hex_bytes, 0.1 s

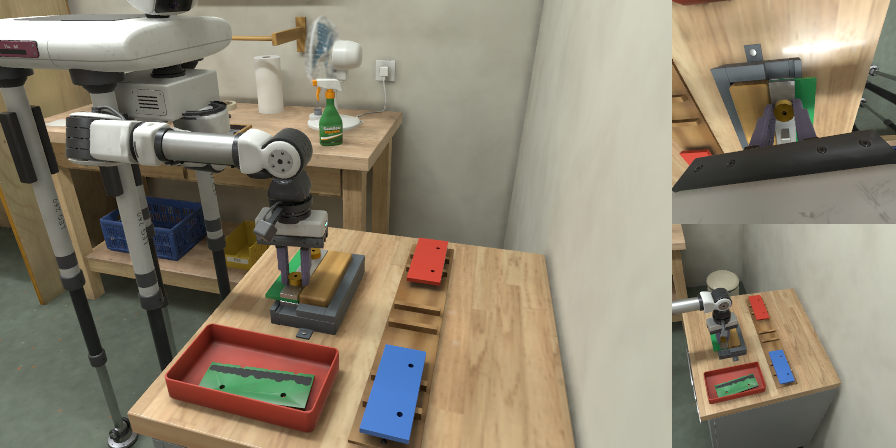R -78 456 691, 0 100 0, -99 0 16, 25. Base. Camera 522, -1 46 89, 100 2 0

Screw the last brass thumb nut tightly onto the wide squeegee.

800800800800800800A4F800800800
